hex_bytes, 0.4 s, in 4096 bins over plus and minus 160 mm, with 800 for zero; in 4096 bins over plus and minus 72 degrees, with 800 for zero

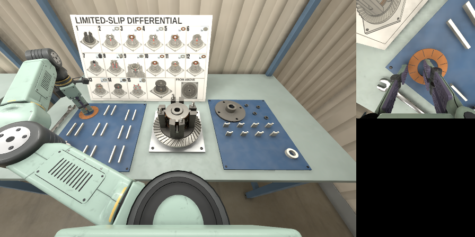R -487 439 445, 0 100 0, 70 0 -71, 35. Base. Head 0 50. Camera 458, 0 77 64, 100 0 0

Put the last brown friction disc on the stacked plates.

7FF7FE6DD800800800C08800800800800800
